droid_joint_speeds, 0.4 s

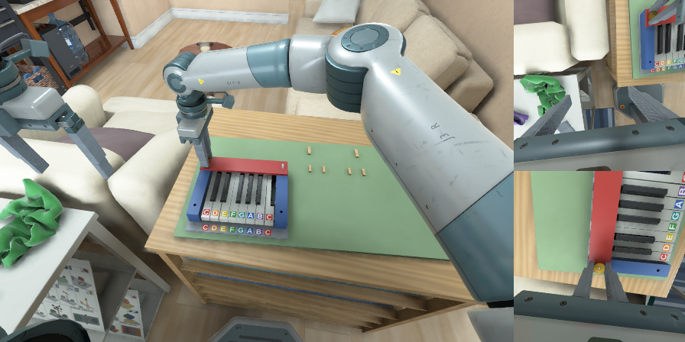R joints 96 -12 -106 69 -78 76 -9, 579 200 84, 0 0 -100, -100 5 0, 23. L joints 116 78 -97 133 -74 100 -124, 395 400 236, 0 0 -100, 0 -100 0, 128. Torso joints 667. Base. Camera 131 10 587, 64 6 -77, 9 -100 0

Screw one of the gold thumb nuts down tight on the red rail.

[0.08, -0.03, -0.13, 0.00, 0.13, -0.10, 2.10, 1.00, 0.00, 0.00, 0.00, 0.00, 0.00, 0.00, 0.00, 0.00, 0.000, 0.000, 0.000, 0.000]
